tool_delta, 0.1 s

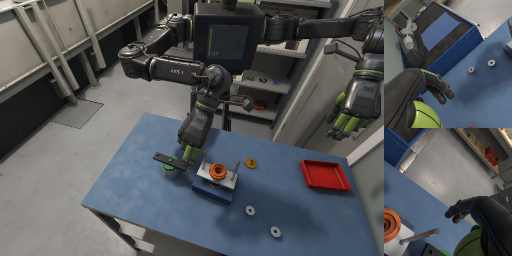R 20 463 327, -12 99 6, -39 1 -92, 82, tips 15 -1 125, 24 96 126, 6 96 125, -10 40 66, -21 39 60. L 400 368 349, 0 100 0, 39 0 92, 45, tips 15 -17 124, 24 -76 125, 6 -77 125, -10 -40 66, -21 -39 59. Base. Camera 639, 2 74 67, 100 -2 0

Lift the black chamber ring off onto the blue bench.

R548496491500499500500t500500500m500501500r500500499l500500500 L500500500500500500501t500500500m500500500r500500500l501500500 B500500500
